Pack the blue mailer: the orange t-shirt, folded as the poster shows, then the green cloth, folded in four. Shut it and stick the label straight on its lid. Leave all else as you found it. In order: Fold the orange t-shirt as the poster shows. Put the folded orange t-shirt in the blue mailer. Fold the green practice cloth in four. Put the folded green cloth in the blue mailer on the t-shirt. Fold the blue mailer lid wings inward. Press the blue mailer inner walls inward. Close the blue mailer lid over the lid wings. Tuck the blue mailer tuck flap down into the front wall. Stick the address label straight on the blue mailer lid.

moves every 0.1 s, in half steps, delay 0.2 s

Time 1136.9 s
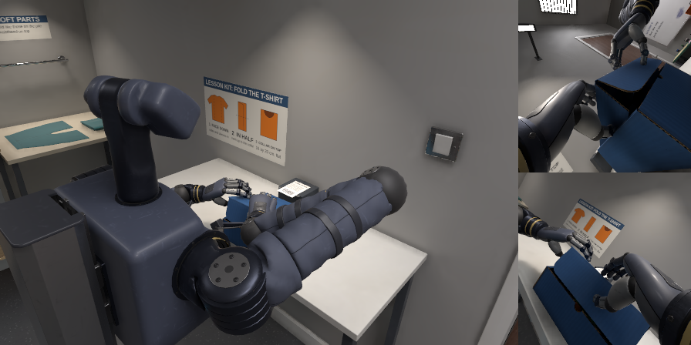C527 R502648471507576565509435576046t517517624i521577625m504579625r487580622l473582609e561585396 L489656504591542504459584535057t512486624i521414625m504414625r487414622l472412609e369659474

Rt497497500 Lt509519499
Lt510520499
L501510499t510523498i500498500m500498500r500498500l500498500
Rt497500500 L501512499t511524498
Rt496501500 L503516497t511526497i500498500m500498500r500497500l500498499
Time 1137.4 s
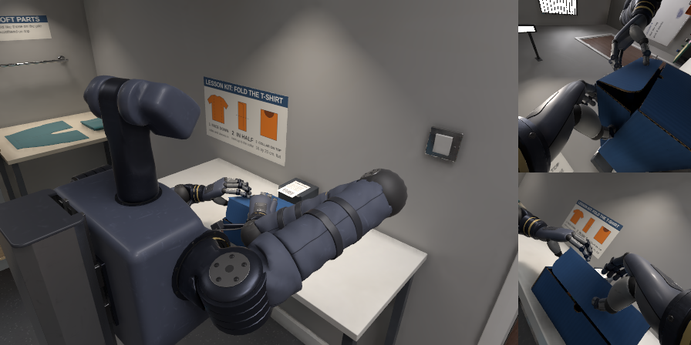C527 R503648471507576565509435575052t516512624i521579626m504580625r487580622l473582609e561586396 L489656504591542504460584535059t513488624i521414625m504414625r487414622l472411609e369659474

Lt511526497
Rt497502500 L504518499t512526496i500499500m500499500
L504520499t513526496
Rt498503500 L503520500496500501500
Lt514525495
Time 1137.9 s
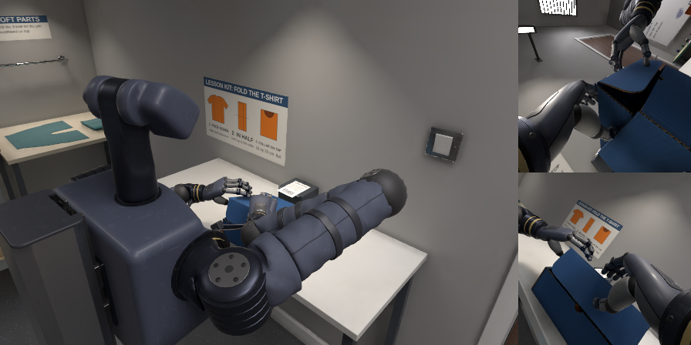C527 R503648471507576565509435575052t514512624i521579626m504580625r487580622l473582609e561586396 L490655503591542504460584536064t513490624i521411626m504412625r487411622l473412610e369658474

Lt514523496
Rt499503500 Lt513521496
L503520500t511518496
Rt500504500 Lt509517497
Lt506517497
Lt508518498
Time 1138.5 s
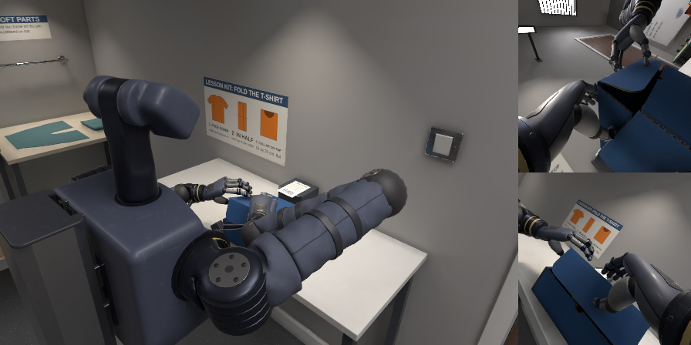C527 R503648471507576565509435575052t514513624i521579626m504580625r487580622l473582609e561586396 L490655503591542504460584536063t513489623i521411626m504411625r487411622l473412610e370658474

Rt501504500 Lt508518498
Lt507518498
R497500508t501504500 Lt505518498
R495500513
R494500517
R495500518 L501518501t506518498
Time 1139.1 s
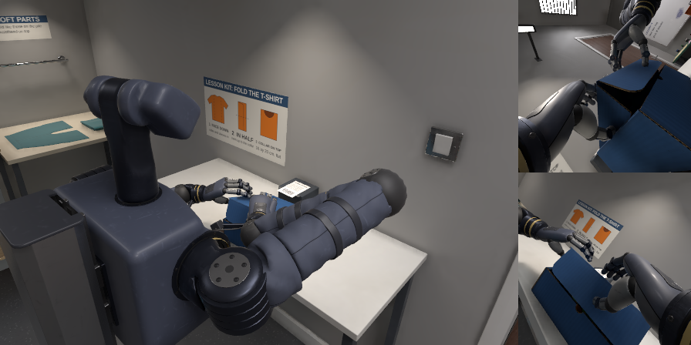C527 R502648472507576565509435575051t515514625i521579626m504580625r487580622l473582609e560586396 L490656503591542504459584535062t511489623i521411626m504411625r487411622l473412610e370659474

R495502518t500504500 L501518501
R498502518
R499502517e494498508
R501502516t500505499e491496508 L501518501t507518498
R501502513
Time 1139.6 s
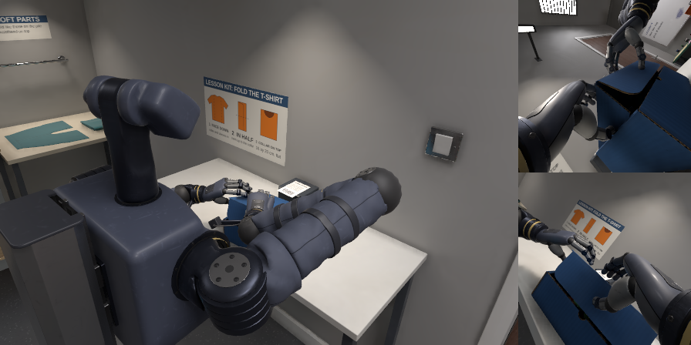C527 R501648475507576565509435575051t515513625i521579626m504580625r487580622l473582609e559586399 L490656503591542504459584535062t510488622i521411626m504411625r487411622l473412610e370659474

R502502511 Lt507519498
hold
Rt500505500 L503516500
Lt507518499
Rt500505500 Lt507519499
Lt508518499
R500504508 Lt507519499
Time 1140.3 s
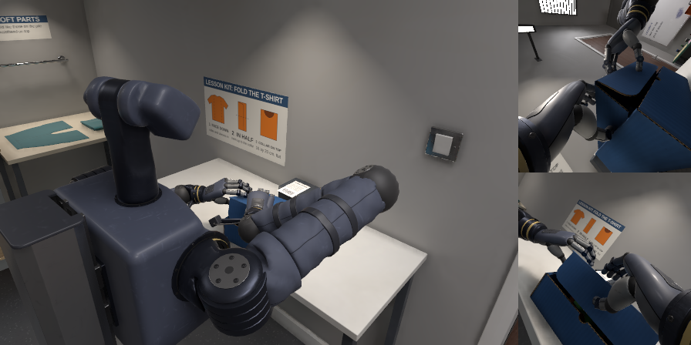C527 R501648477507576565509435575050t515514624i521579626m504580625r487580622l473582609e558585399 L490656503591542504459584535061t510488622i521411626m504411625r487411622l473412609e369659474

R499506511 L501518501t508518499
R499508514 Lt508519499
R499508514
R501510513 Lt508519498
R499510511 Lt508519498
R501512510t499504500
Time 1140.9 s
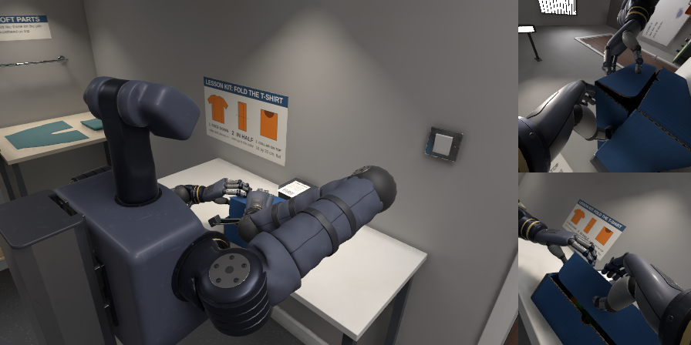C527 R500649478507576565509435575050t515515624i521579626m504580625r487580622l473582609e557587401 L490656503591542504460584535061t509487622i521411625m504411625r487411622l473412609e369659474

R501514507e506524500
R501514504e510532496
R501514504t499503500e510530496
R501514504t499502500
R500516503 L503518500
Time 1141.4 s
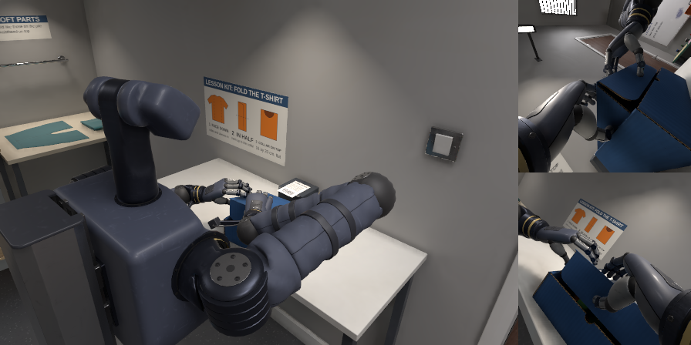C527 R500652479507576565509435575049t515516625i521580626m504580625r487580622l473582609e559592401 L490656503591542504460584535061t509487622i521411625m504411625r487411622l473411609e370659473

R500514503
R501512501t499502499
R501510501
Rt498502499i500498499
Rt498502500
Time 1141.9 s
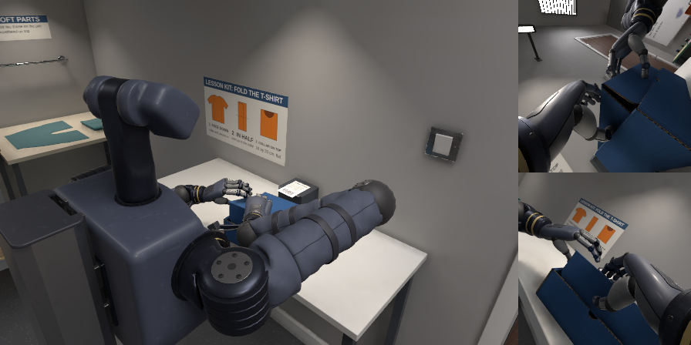C527 R499654478507576565509435575050t516515624i521581626m504580625r487580622l473582609e559595401 L490656503591542504460584535061t509487621i521411625m504411625r487411622l473411609e370659473

Rt498502500
Rt498498500i500501500m500503500r500503500l499504500
R503502503494500500500t498498500i500502500
R503502500486502499500t497497500i500503501m500503500
R502504496482502501500t497494500i500505501m500505500r500504500l500504500
R499504493482500501500t498495500i500503500m500502500r500502500l500502500
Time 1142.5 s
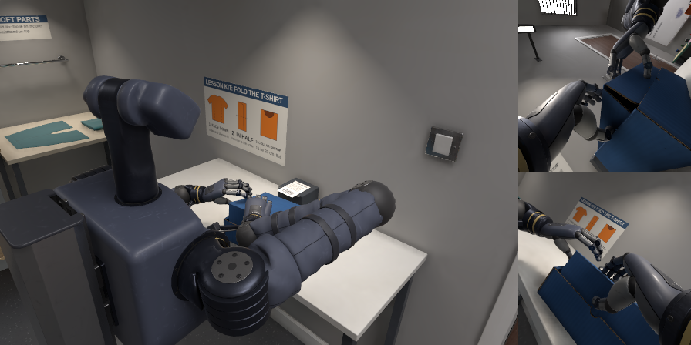C527 R500655478507578562509437577054t516513624i521582625m504582625r487583622l472585609e559593401 L490656503591542504459584535061t509487621i521411625m504411625r487411622l473411609e369659473

R499506490483498502500t501492500i500506500m500506500r500507500l500505500e494472497
R499510487481498503500t502497500i500503500m500503500r500503500l500502500
R499514484481500503500t502494500i500506500m500507500r500507500l500505499
R499514484486500502500t501497500i500503500m500504500r500503500
R499518484487500501500t500495500i500505500m500506500r500505500l500504498
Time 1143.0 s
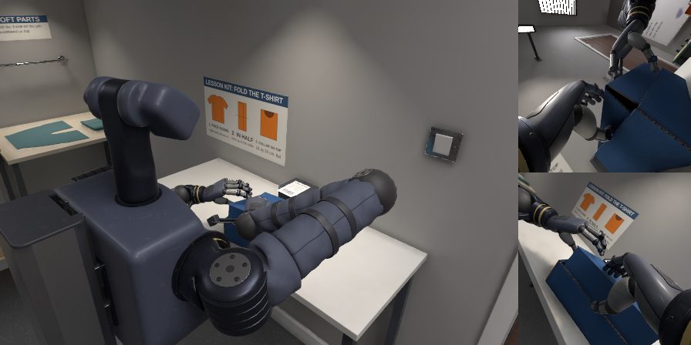C527 R499656474506587549510451587071t514505624i521592625m504590625r487589622l472591609e558586400 L490656503591542504459584535061t509487621i521411625m504411625r487411622l473410609e369659474

R501520486487500501500i500502500m500503500
R500522492l500502499
R502522496496500501500i500497500m500499500
R503522497496500501500m500497500
R503520497i500496501e498506504
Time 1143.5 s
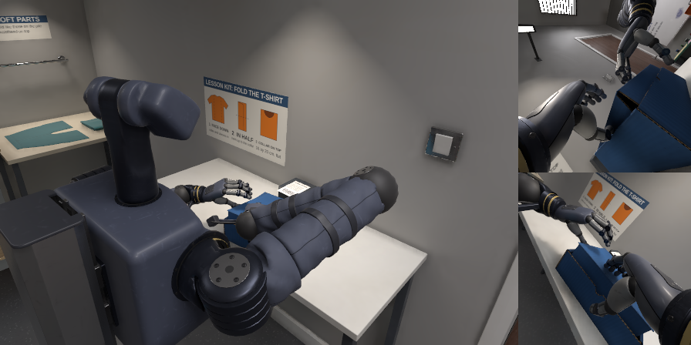C527 R499661470505591540510459591084t515500624i521599625m504598625r487594622l473593608e558587400 L490656503591542504459584535061t509487621i521411625m504411625r487411622l473410609e369659474

Ri500496501m500496500
R501506501m500496500
Ri500496500m500496500
hold
Rm500497500
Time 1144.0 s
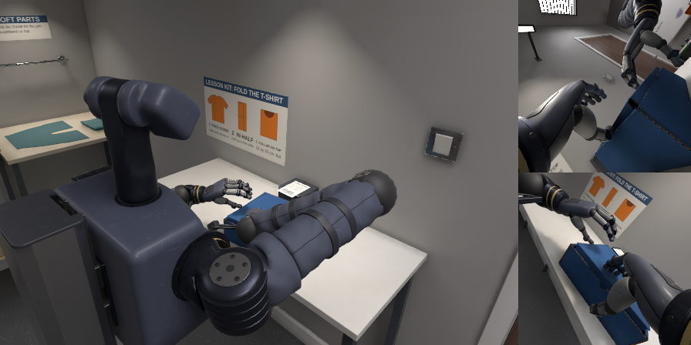C527 R499664469505592539511460591081t515500624i521596625m504596625r487594622l473594608e558588400 L490656503591542504459584535061t509487621i521411625m504411625r487411622l473410609e369659473

R500506503m500497500
R500508503
R501508501i499498501m500498501
R501510501
R503510503
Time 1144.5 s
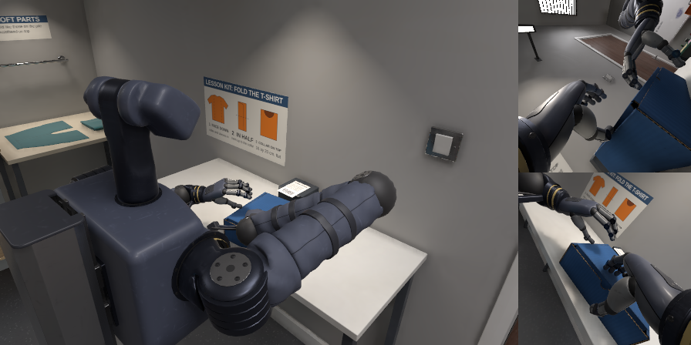C527 R499665469505592539511460591079t515500624i521593625m504594625r487594622l473594607e558589401 L490656503591542504459584535061t509487621i521411625m504411625r487411622l473410609e369659473

R501510504i500499500
R503510503i501500500
R503510503
R503510503i500502500
hold
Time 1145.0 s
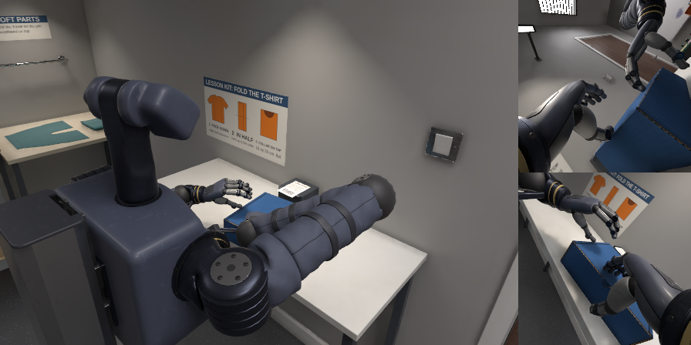C527 R499667469505592539510460591078t515500624i521593626m504593626r487594622l473594607e558591401 L490656503591542504459584535061t509487621i521411625m504411625r487411622l473410609e369659473

R500506503m500500499
R500508503
R503510503
R503510503
Ri500500499m500499501
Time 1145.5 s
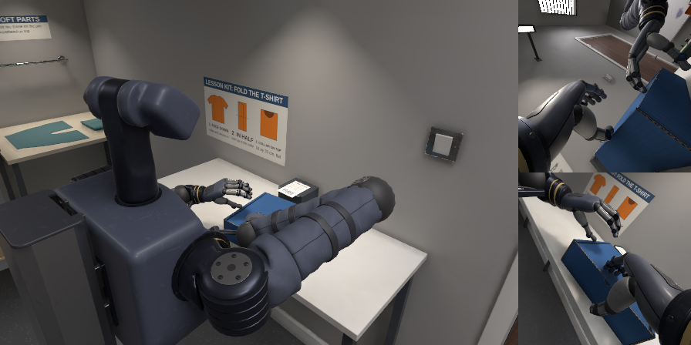C527 R499668469505592540510460591080t515500624i521594626m504594624r487594622l473594607e558593401 L490656503591542504459584535061t509487621i521411625m504411625r487411622l473410609e369659473

R501510504
R501512504
Rm500499502
hold
hold
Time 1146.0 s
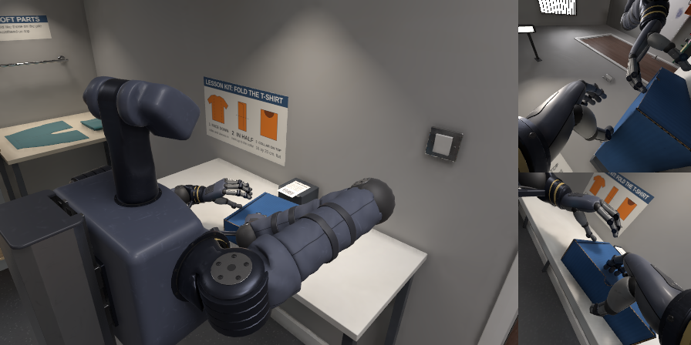C527 R499668469505591541510459591080t515500624i521595625m504595624r487594622l473594607e558593401 L490656503591542504459584536061t509487621i521411625m504411625r487411622l473410609e370659473

hold
R501506504
R501502504m501498502
R501496504
R501490504
R501484504
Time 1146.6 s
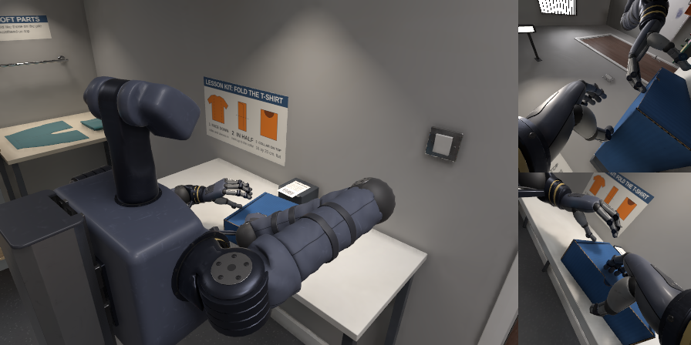C527 R499668469505592540511460591080t515500624i521595625m504594626r487594622l473594607e559593401 L490656503591542504460584535061t509487621i521411625m504411625r487411622l473410609e369659473

R501482501m500501499
R501482499
R500482497e499478496
R502482496m499500499
R502484496
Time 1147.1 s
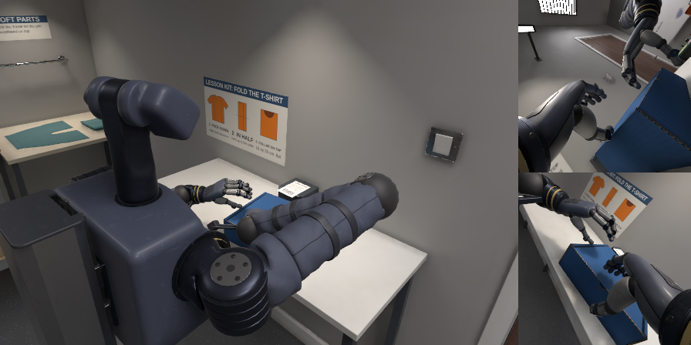C527 R499663469505592539511460591080t515500624i521595625m505594626r487594622l473594607e559588400 L490656503591542504459584535061t509487621i521411625m504411625r487411622l473410609e369659473

R503484494
R502486493
R502490496
R501492499
R501496499
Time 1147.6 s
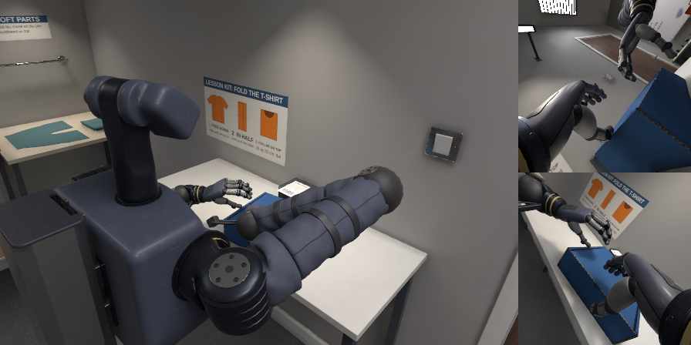C527 R499658466505592539511461591080t515500624i521595625m504594625r487594622l473594607e559585397 L490656503591542504459584535061t509487621i521411625m504411625r487411622l473410609e369659473

hold
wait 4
R501502504
hold
hold
hold
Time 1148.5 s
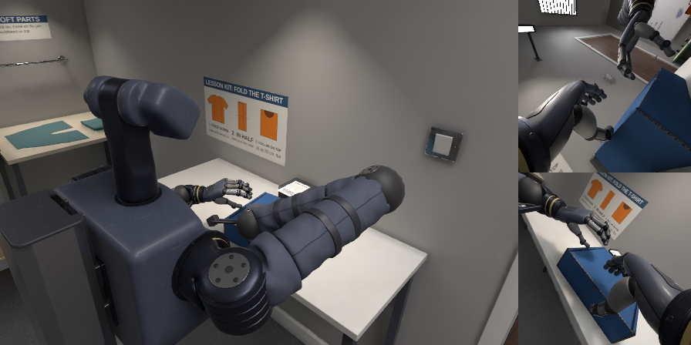C527 R499658466505592539511461591080t515500624i521595625m504594625r487594622l473594607e560584397 L490656503591542504459584535061t509487621i521411625m504411625r487411622l473410609e369659473

R506488500 L501510501
R511476498e502472482 L501502501
R514472495 L500492503
R513474494500498500500t500502500i500497500r500498500l500499500 L497488503t506511501r500501500l500499500
R515482492499490499500m500498500 L496488504496502501500t503499502i500502500m500501500
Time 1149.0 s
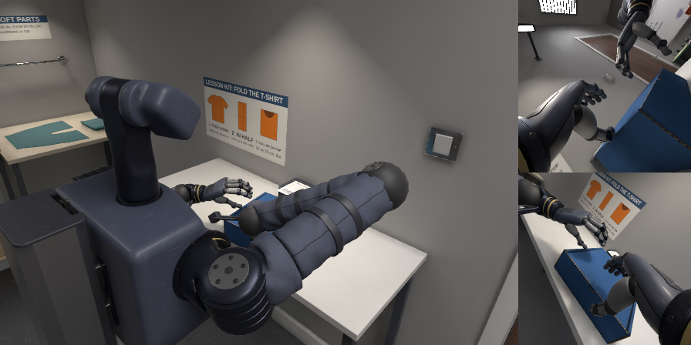C527 R501654466505592539511461591080t515500624i521595625m504594625r487594622l473594607e560580393 L490655503591542504459584535067t512493622i521411625m504411625r487411622l473410609e369658474

R517488492499484499500t500504500i500496500m500496500r500497500l500498501 L495488507496504501500t501491502i500504500m500502500r500502500l500501500
R519490491499480501500t500505501i500496501m500498501r500497500 L497488511494506503500t500487501i500505500m500503500
R520492490499478501500t500504500i500496500m500497500l499499500 L499490514493508504500t500491501i500504500m500504500r500503500l500503500
R522492491499478499500t500503500i500497500m500499500r500497500e515484451 L501492518493508504500t500502500i500501500
R520492490499478499500t500506500i500496500m500498500r500495500l500497501e512484454 L499492523493508504500t500503500i500502500m500503500r500504500l500503500
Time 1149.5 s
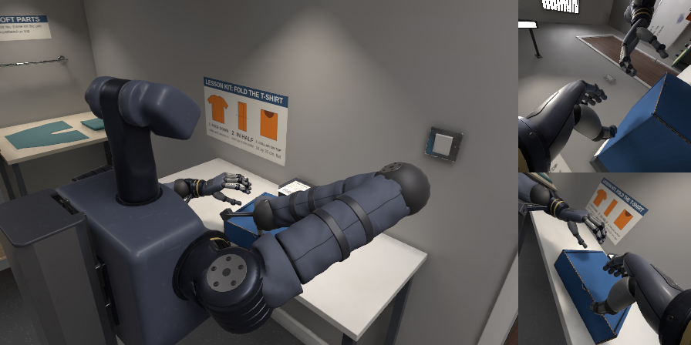C527 R506650463499592538496462592070t515505625i521589625m504591626r487590622l473591609e565576381 L489652506590544498459585533056t515486624i521416625m504414625r487413622l473412609e369655478

R520490490497476500500t500503500m500495500l500498500e511486452 L499492528491510502500
R522492491497476500500t500504500i500495500r500495500l500495500e508488455 L500492533490510504500t500499500i500503500m500504500r500504500l500504500
R523494490499476501500t500503500m500495500r500496500e505488461 L503494533491510505500t500496500m500501500
R522494488499474501500t500504500i500495500m500495500r500495500l500496500 L501494534491510505500t500497500i500503500m500503500r500503500l499503500
R520494490499474499500t500504500m500495500r500496500l500497500 L501496534491510505500m500501500r500503500l499502500
